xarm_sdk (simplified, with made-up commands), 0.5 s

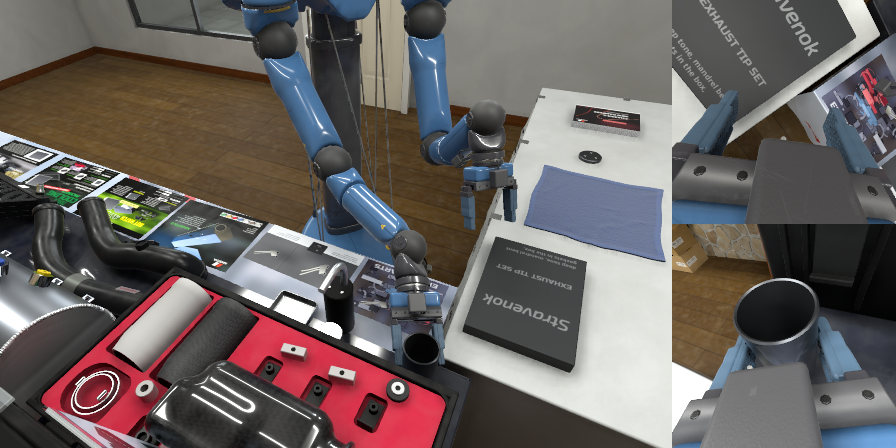R 856 -134 63, 87 -27 -41, -29 -96 0, 65. L 637 134 150, 49 -7 -87, 1 -100 9, 94. Camera 1206 -359 757, -73 18 -66, 28 96 -6
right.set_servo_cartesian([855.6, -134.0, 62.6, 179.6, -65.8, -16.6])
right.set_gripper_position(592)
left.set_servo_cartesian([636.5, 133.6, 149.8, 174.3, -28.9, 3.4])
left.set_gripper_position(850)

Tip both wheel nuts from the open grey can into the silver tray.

right.set_servo_cartesian([843.5, -131.3, 96.5, 179.7, -66.1, -16.6])
right.set_gripper_position(502)
left.set_servo_cartesian([636.2, 133.7, 150.1, 174.3, -28.9, 3.4])
